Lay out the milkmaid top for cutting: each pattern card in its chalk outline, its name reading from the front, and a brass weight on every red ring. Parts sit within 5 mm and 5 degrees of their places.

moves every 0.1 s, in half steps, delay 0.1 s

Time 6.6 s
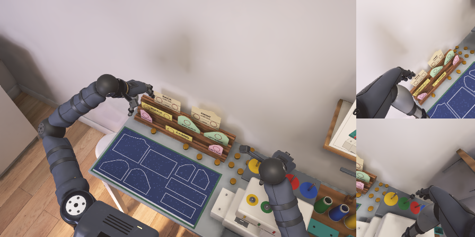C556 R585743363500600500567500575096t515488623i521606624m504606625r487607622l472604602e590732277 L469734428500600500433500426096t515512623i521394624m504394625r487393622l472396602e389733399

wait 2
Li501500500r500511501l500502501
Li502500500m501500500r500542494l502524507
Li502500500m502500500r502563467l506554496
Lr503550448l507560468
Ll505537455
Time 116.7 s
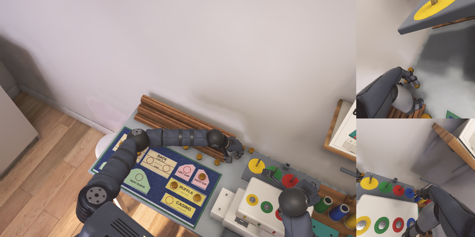C556 R599743339500600500579500561096t515488623i521606624m504606625r487607622l472604602e588732252 L568815412498600496405497469036t514478624i523428625m506428625r490460566l478461559e467763404

L527518532507518490500
L513512526505510493500
L505504512502504496500
hold
L499500499
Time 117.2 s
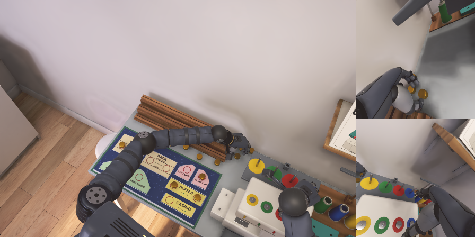C556 R599743339500600500579500561096t515488623i521606624m504606625r487607622l472604602e588732252 L574818418504600501402504481036t514478624i523428625m506428625r490460566l478461559e470765402

hold
L499508501
L499522501
L499530499499500501500t501495500i500505500m500505500
L499530499
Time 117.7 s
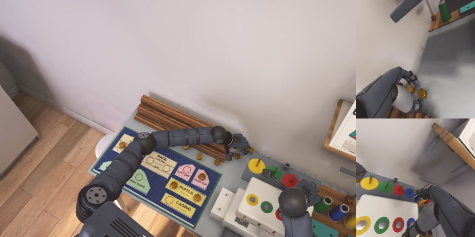C556 R599743339500600500579500561096t515488623i521606624m504606625r487607622l472604602e588732252 L574821419504600501402504480035t515478624i523428625m506428625r490460566l478461559e470766401

L500522497t500495500i500505500m500505500
L500510500t500496500i500505500m500505500
Lt500496500i500505500m500505500
Lt500501500i500502500m500501500
Lt500495499m500502499
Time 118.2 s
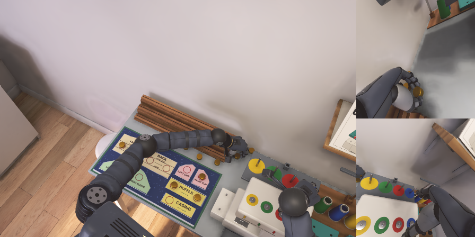C556 R599743339500600500579500561096t515488623i521606624m504606625r487607622l472604602e588732252 L574825418503600500402503480023t515473625i524436626m506435626r490460566l478461559e470768401

Lt501489497i499503499m500504498r500500497l501499498
Lt501484496i499506498m500506498
L499488499t501486496r500500497l501499497
L497464497501502501500t501486496i499507498m500507497r500500497
L486450485501510501500r500500497l500500498
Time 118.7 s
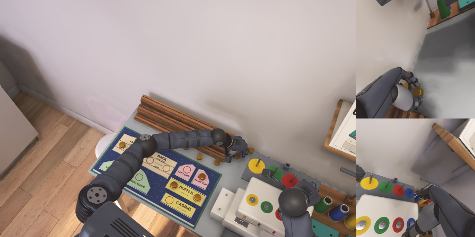C556 R599743339500600500579500561096t515488623i521606624m504606625r487607622l472604602e588732252 L574824418503600500402503481021t515471624i523436625m507435625r490460563l479460557e470766401

L465452462501522501500m499508497r500500497l500500498
L438468448501532501500r500500497l500500498e435486530
L420484443500536500500
L409496443499538501500r500499498l500499498
L405500441497540500500
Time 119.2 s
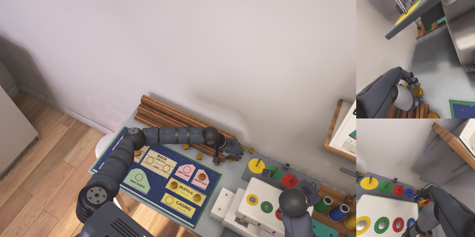C556 R599743339500600500579500561096t515488623i521606624m504606625r487607622l472604602e588732252 L560815407503600501400503505021t515471624i523436625m506435625r490460559l479460554e452764408

L405500441497540500500
L405502441497540500500r499499499l500499498
L406502443497540500500
L406500443499538501500
L409500443499538501500r500499499e435480500
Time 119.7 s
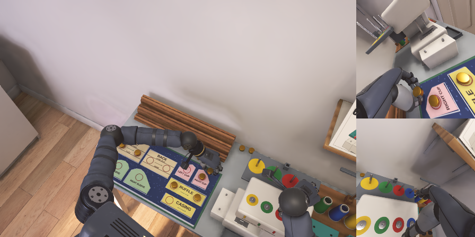C556 R599743339500600500579500561096t515488623i521606624m504606625r487607622l472604602e588732252 L534815392504600500409503540021t515471624i523436625m506435625r490458557l478458551e431762410

L410500441499540501500e438480498
L410502441499540501500e441480495
L410502441499538501500
L410504441499538501500
L412506440499540501500
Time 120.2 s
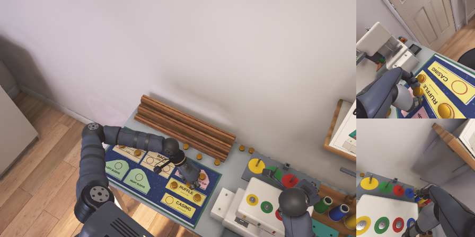C556 R599743339500600500579500561096t515488623i521606624m504606625r487607622l472604602e588732252 L510815376503600499428503570021t515471624i523436625m506435625r490458556l478458551e415757408

L420514446499536501500
L435526456499528501500
L459536473499518501500
L481538488
L494530497t500493499i500504499m500504499
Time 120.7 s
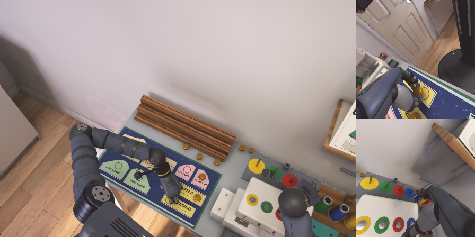C556 R599743339500600500579500561096t515488623i521606624m504606625r487607622l472604602e588732252 L493821365502600498448503585021t515471624i523436625m506435625r490458556l478458551e408756406

L500514500500502500500t500501500i500501500m500501500
Lt500501500i500498500m500499500
L500500500500500500500t500502500i500497500m500497500
Lt500502500i500496500m500496500
hold
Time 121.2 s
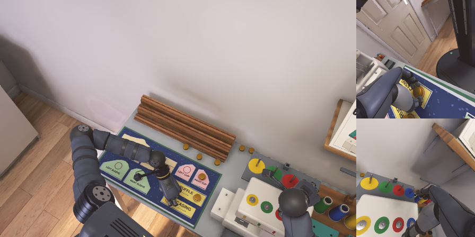C556 R599743339500600500579500561096t515488623i521606624m504606625r487607622l472604602e588732252 L493824365502600497449503586026t515474624i524433625m506433625r490458556l478458551e408757406

Li500498500r500501501l500501501
Lt500501500r500503503
Li500499500r500501506l500501504
Lt500501500r500501505l501503505
Ll501501506
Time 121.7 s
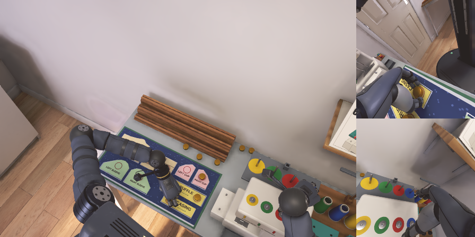C556 R599743339500600500579500561096t515488623i521606624m504606625r487607622l472604602e588732252 L493824365502600497448503586030t515475624i524430625m506431625r490460561l478460554e408757406

Lr500500502
Lr500500502l500499503
L503488500r500500502l500500502
L506468503r500500502
L521458516500496500500t500503500i500497500m501497500r500500502
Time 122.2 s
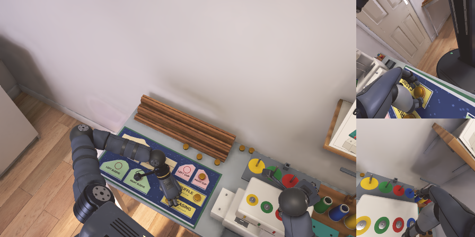C556 R599743339500600500579500561096t515488623i521606624m504606625r487607622l472604602e588732252 L494821365502600497448503586030t515476624i524430625m506431625r490460565l478461559e408756406

L547464539500490500500
L569478556500488500500i500498500
L580490565500486500500m500499500e559516514
L582498566500486500500e563516512
L581500567500486500500e563518510
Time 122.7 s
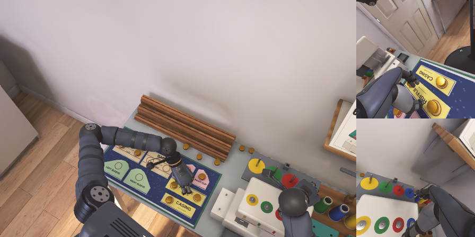C556 R599743339500600500579500561096t515488623i521606624m504606625r487607622l472604602e588732252 L511816379502600497439503579036t515478624i524428626m507428625r490460566l478461560e420759409

L581502567500484500500e565518505
L581504567501484499500e568518503
L582506566501486499500e569514501
L580506565501486499500
L580506565500486500500
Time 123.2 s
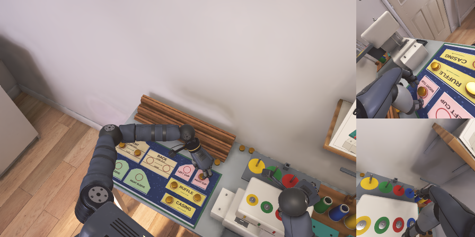C556 R599743339500600500579500561096t515488623i521606624m504606625r487607622l472604602e588732252 L533817397502600497429504570036t515478624i524428626m507428625r490460566l478461560e439763410

L580508565500484500500
L570508555501486499500
L552506542501490499500
L530502527
L511500512503498500500
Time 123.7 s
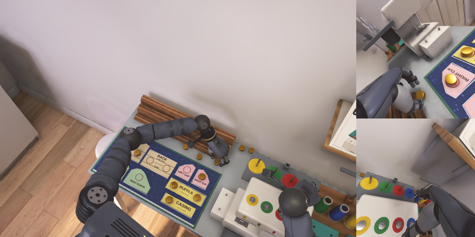C556 R599743339500600500579500561096t515488623i521606624m504606625r487607622l472604602e588732252 L549818410502600496422504563036t515478624i524428626m507428625r490460566l478461560e456765407

hold
hold
L499500499
L499508499
L499522499
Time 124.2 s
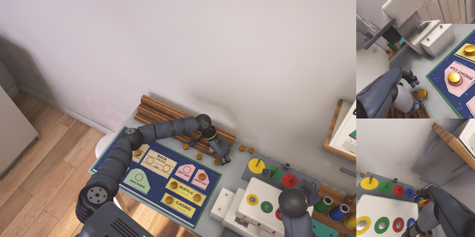C556 R599743339500600500579500561096t515488623i521606624m504606625r487607622l472604602e588732252 L549819410502600498422503563036t515478624i524428626m507428625r490460566l478461560e457765407

L500530500t500495500i500505500m500505500
L500530500501500499500e500504497
L500520500t500495500i500506500m500505500e499502499
Lt500496500i500506500m500506500
Lt500496500i500506500m500506500
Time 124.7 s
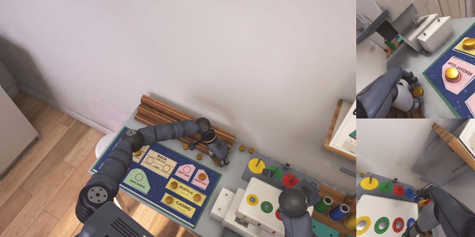C556 R599743339500600500579500561096t515488623i521606624m504606625r487607622l472604602e588732252 L549825410503600498422503563024t515473624i524434626m507434626r490460566l478461560e457767406

L500500500t500501500i500501500m500506500
Lt501495499i500502499m500502499
Lt501488497i499504498m500503498r500500497l501500498
Lt501485496i499506498m499503497
L499488499t501487497m499505498r500500497l501500497
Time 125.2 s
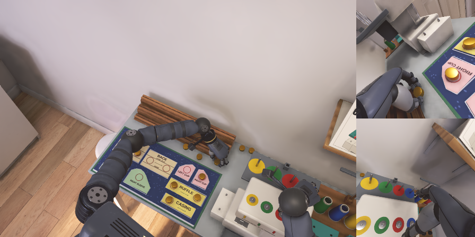C556 R599743339500600500579500561096t515488623i521606624m504606625r487607622l472604602e588732252 L549825411503600498422503563022t515472624i524436625m506436625r490460564l479461558e457767406

L499466499t501487497i499507499m500506498r500500497
L482452495497506500500i499508498r500500497l500500498
L448454488497514500500m500507498r500500497l500500498
L420468481500522500500t501486496m499507497r500500497l500500498
L403484475500526500500l500499498
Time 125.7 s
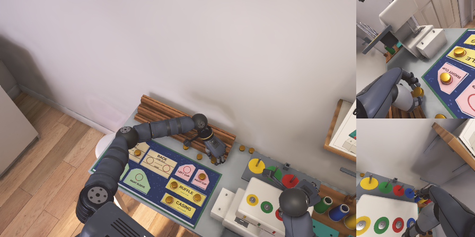C556 R599743339500600500579500561096t515488623i521606624m504606625r487607622l472604602e588732252 L540816408503600498428504570021t515472624i524436625m506436625r490460560l479461555e447764409

L399496473499528501500r500499498l500499498e420488508
L396506473499528501500r500499498l500499498e421484505
L410518477499526501500
L433530483499520501500
L459534488499512501500r499499499l500499499
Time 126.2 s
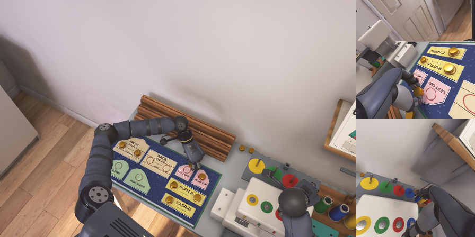C556 R599743339500600500579500561096t515488623i521606624m504606625r487607622l472604602e588732252 L516818402502600497446504584021t515472624i524436625m506436625r490459557l478459552e429762410

L482536495
L496528498500502500500t501493498i499504499m500503499
Lt501500500i500501500m500501500r501501501l500501501
Lt500501500i500498500m500498500
Lt500502500i500497500m500497500
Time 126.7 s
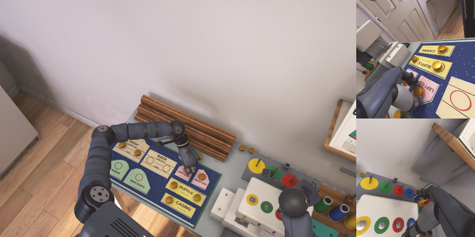C556 R599743339500600500579500561096t515488623i521606624m504606625r487607622l472604602e588732252 L513824401502600497448504586023t515474624i524436626m506435625r491460557l478459552e428763409

Lt500503500i500496500m500496500
Lt500503500
Lt500502500i500497500m500497500r500500502l501500502
Ll500500503
Lr499499505l500501503
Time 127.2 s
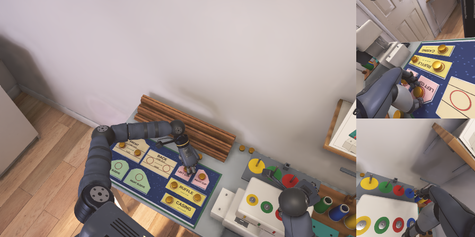C556 R599743339500600500579500561096t515488623i521606624m504606625r487607622l472604602e588732252 L513824401502600497448504586031t515477624i524431626m506431625r491460559l478459554e428763409

Lm501500500r499501504l500500503
hold
Lr500500502l500500502
Lr500499503
L503488500r500500502
L506466500500498500500r500500502l501500501
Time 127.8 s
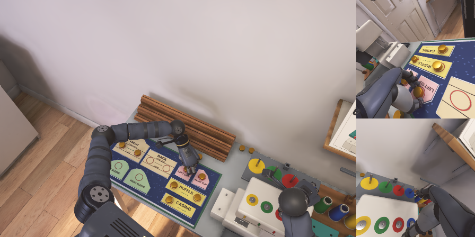C556 R599743339500600500579500561096t515488623i521606624m504606625r487607622l472604602e588732252 L513824401502600497448504586032t515477624i524430626m507430625r490460565l478460558e428763409

L527456505503490497500t500502500i500497500m500497500
L560462512509478495500
L587474518513470493500l500501501
L600486520514466492500
L601492518514466492500e558498501
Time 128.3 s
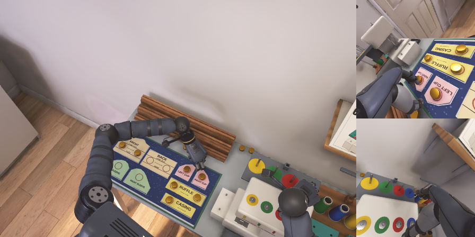C556 R599743339500600500579500561096t515488623i521606624m504606625r487607622l472604602e588732252 L528815405505600504435500576036t514478624i524427626m507428625r490460566l478461559e436762410

L600496517514466492500
L600496517514466492500
L600498517516466491500
L600498517516464491500
L600500517516464491500
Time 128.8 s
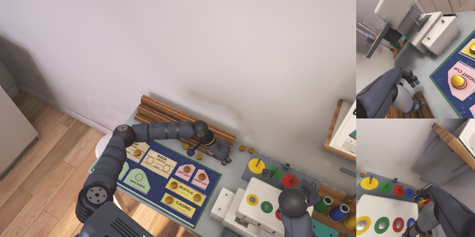C556 R599743339500600500579500561096t515488623i521606624m504606625r487607622l472604602e588732252 L555814410509598519414497551036t514478624i524427626m507428625r490460566l478461559e455762408

L598504521516466491500
L597508528516466491500e582498471
L592514538516466491500e584498464
L592520546515466489500e590502453
L579522544513470491500e583502448
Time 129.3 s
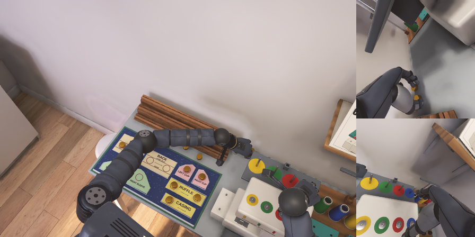C556 R599743339500600500579500561096t515488623i521606624m504606625r487607622l472604602e588732252 L581816418507594534402500521036t514478624i524427626m507428625r490460566l478461559e478762399

L558518536513478493500
L536510524509486495500
L514506512506494497500
hold
hold
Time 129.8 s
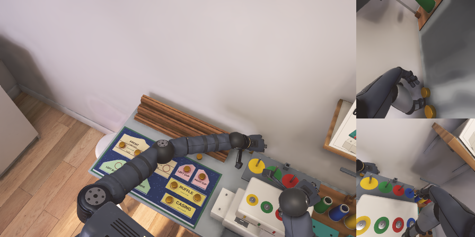C556 R599743338500600500579500561096t515488623i521606624m504606625r487607622l472604602e588732252 L592819425506591542400503507036t514478624i524427626m507428625r490460566l479461559e489762391

hold
L499518501l501500501
L499532501t501495500i500505500m500504500
L499536501i500506500m500505500
L500528503t500495500i500506500m500505500
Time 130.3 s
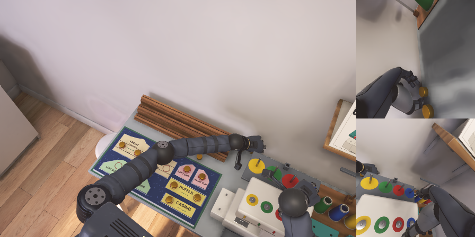C556 R599743338500600500579500561096t515488623i521606624m504606625r487607622l472604602e588732252 L592823425506590543400503507032t515476624i524430626m507430625r490460566l479461560e489765390

Lt500496500i500506500m500505500
Lt500496500i500506500m500505500l499500500
Lt500501500i500507500m500505500
L497506503t500497499i499503499m500502499
Lt501491498i499504498m499503498r500499498l500499499
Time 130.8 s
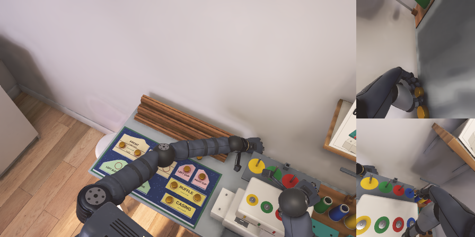C556 R599743338500600500579500561096t515488623i521606624m504606625r487607622l472604602e588732252 L592825425507590543400504507024t515475625i524437626m507436626r490460566l479461559e489765389

Lt502484496i499505498m499504498r500500497l501500497
L499500501t502484496i499506498m500506498r500500497l501499497
L496482501497498503500i499507498r500500497
L492460497497500503500t501488497i499507498r500500497l501500498
L468448483499506501500t501490497i499506498m500505498r500500497l500500498
